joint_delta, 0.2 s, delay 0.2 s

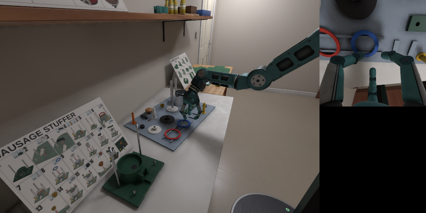R joints 14 35 55 37 -74 110, 598 -58 920, 0 1 -100, -63 -77 0, 48, tips 0 -32 152, 28 16 152, -28 16 152. Torso joints 811. Base. Camera 386 712 1414, 42 -78 -47, -89 -45 -5

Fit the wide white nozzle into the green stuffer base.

R499496488500522495499t500500500i500500500m500500500
